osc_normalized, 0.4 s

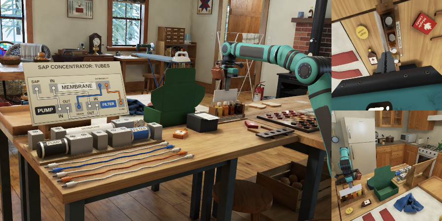R 207 -831 181, 1 0 -100, -29 96 0, 3. Base. Camera 1196 840 495, -34 -91 -24, -94 34 5

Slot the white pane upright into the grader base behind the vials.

[-0.001, 0.005, -0.004, 0.000, 0.000, 0.000, 1.00, 0.000, 0.000, 0.000]
